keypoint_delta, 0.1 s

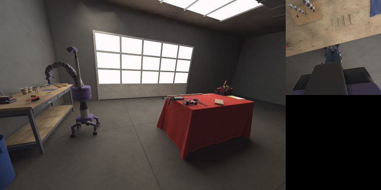R -1846 410 1893, -8 100 -2, -26 0 97, 5. Base. Camera 624, 1 28 96, 100 -5 0

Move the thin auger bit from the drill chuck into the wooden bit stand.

R500500500500500505502500495 B535484524
